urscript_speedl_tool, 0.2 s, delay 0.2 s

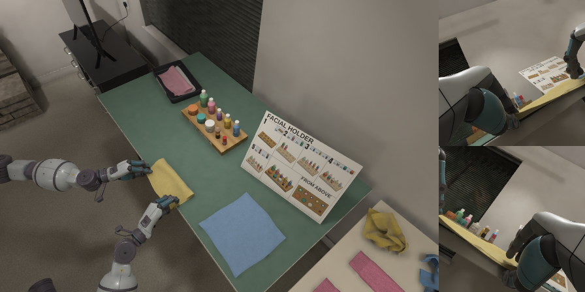R -214 1047 483, 58 53 63, 35 -85 39, 25, tips 22 34 153, 30 78 155, 6 80 154. L -343 1038 640, 81 53 27, -51 85 -15, 0, tips 21 -50 154, 28 -67 156, 6 -60 154. Base. Camera 1054, -1 80 60, 100 1 0

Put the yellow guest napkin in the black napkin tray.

speedl(in_tool([0.004, -0.002, -0.009, 0.00, 0.00, 0.00]), a=5) # right
rq_move(226) # right
set_thumb([0.000, 0.009, 0.000]) # right
set_index([0.000, -0.015, 0.000]) # right
set_middle([0.000, -0.013, 0.000]) # right
speedl(in_tool([0.000, 0.000, 0.000, 0.00, 0.00, 0.00]), a=5) # left
rq_move(255) # left
set_thumb([0.000, 0.000, 0.000]) # left
set_index([0.000, 0.000, 0.000]) # left
set_middle([0.000, 0.000, 0.000]) # left
set_base([0.000, 0.000, 0.00])
